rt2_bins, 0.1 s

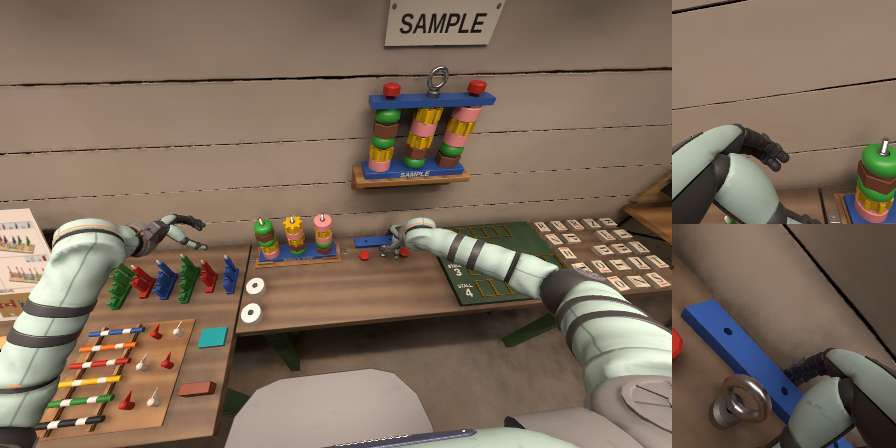R 532 -249 18, 2 0 -100, 100 0 2, 81, tips 12 -10 103, 18 89 104, 3 90 105. L 466 282 211, 21 -54 -82, -93 -36 0, 60, tips 13 -3 105, 18 -76 106, 4 -76 105. Base. Head -6 46. Camera 90 -8 633, 67 -7 -74, -10 -99 0

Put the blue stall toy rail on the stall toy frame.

0 124 128 128 128 128 128 0 128 128 128 128 128 128 128 128 128 128 128 128 128 128 128 62 128 128 128 128 128 128 128 128 128 128 128 128 128 128
